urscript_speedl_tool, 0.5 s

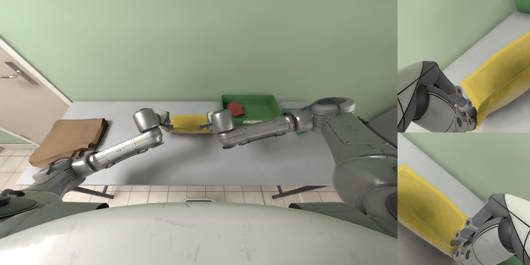R 64 594 410, 0 100 0, -7 0 100, 0, tips 17 39 135, 28 54 136, 7 57 136, -11 51 132. L -170 592 410, 0 100 0, -7 0 -100, 1, tips 17 -39 135, 26 -53 136, 7 -59 137, -12 -51 132. Base. Head 0 57. Camera 1495, 0 84 54, 100 0 0

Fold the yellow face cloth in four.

speedl(in_tool([-0.002, 0.024, -0.009, -0.07, 0.01, 0.00]), a=5) # right
rq_move(255) # right
set_thumb([0.000, 0.000, 0.000]) # right
set_index([0.000, 0.000, 0.000]) # right
set_middle([0.000, 0.000, 0.000]) # right
set_ring([0.000, 0.000, 0.000]) # right
speedl(in_tool([-0.002, -0.027, -0.008, 0.06, 0.00, 0.00]), a=5) # left
rq_move(255) # left
set_thumb([0.000, 0.000, 0.000]) # left
set_index([0.000, 0.000, 0.000]) # left
set_middle([0.000, 0.000, 0.000]) # left
set_ring([0.000, 0.000, 0.000]) # left
set_base([0.000, 0.000, 0.000])
set_head([0.00, 0.00])
